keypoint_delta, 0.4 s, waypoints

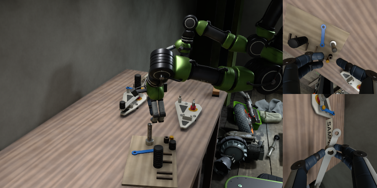R 135 433 1386, -71 70 11, -67 -71 21, 19, tips 0 -18 144, 12 18 146, -12 18 147. L 47 472 835, 0 100 1, -23 0 97, 28, tips 0 23 130, 12 -22 131, -12 -22 131. Base. Camera 596, 0 41 91, 100 0 0

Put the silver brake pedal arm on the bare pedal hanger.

R510501455494491512513515480t500528486i500477490m500475488 L471548459501501498497501497t500500500i500501500m500500500 B500500500
